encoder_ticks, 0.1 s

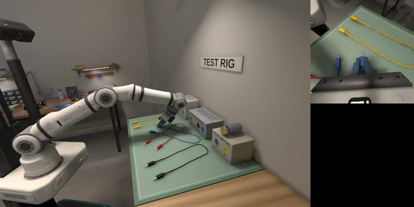R joints -22 61 47 26 101 -138, 608 326 16, -58 23 -78, 37 93 0, 11. Torso joints 362. Camera 760 -465 442, -19 92 -33, 98 17 -9
1797,2744,2587,2345,3192,477,11,362

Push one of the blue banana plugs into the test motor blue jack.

1797,2742,2586,2345,3195,478,0,362
